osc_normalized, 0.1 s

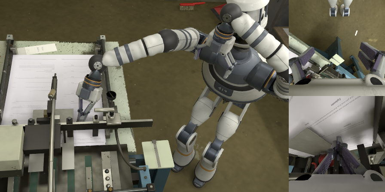R 649 -342 838, 53 12 -84, -23 97 -1, 0. L 278 -35 1068, 0 0 -100, 0 100 0, 120. Camera 1240 228 1863, -61 -33 -72, -58 80 13

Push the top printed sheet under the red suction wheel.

[-0.001, 0.005, 0.000, 0.000, 0.000, 0.000, 0.99, 0.000, 0.000, 0.000, 0.000, 0.000, 0.000, -1.00]
